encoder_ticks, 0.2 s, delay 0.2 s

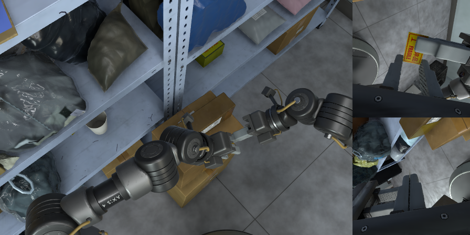R joints 118 7 -70 75 -68 42 -9, 459 115 790, -21 71 -67, 19 -64 -74, 0. L joints -22 138 60 116 -29 42 34, 422 118 789, 19 -64 -74, 21 -71 67, 28. Torso joints 184. Camera 152 269 1646, 39 0 -92, 7 -100 3
3390,2125,1252,2906,1278,2528,1943,0,1798,3623,2735,3372,1719,2528,2434,28,184

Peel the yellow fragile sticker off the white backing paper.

3390,2126,1250,2907,1276,2529,1940,0,1803,3620,2726,3351,1712,2547,2417,23,184
